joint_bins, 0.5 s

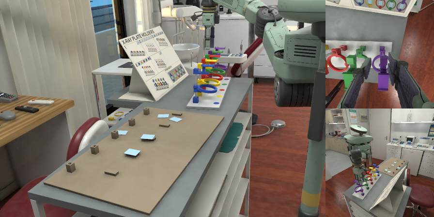R joints 54 115 -89 43 108 -107 144, 787 -320 184, 4 2 -100, 48 -88 0, 36. Torso joints 616. Base. Camera -137 894 468, 67 -64 -37, -71 -70 -7

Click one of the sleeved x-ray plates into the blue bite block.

139 132 141 197 143 135 89 77 129 128 128 128
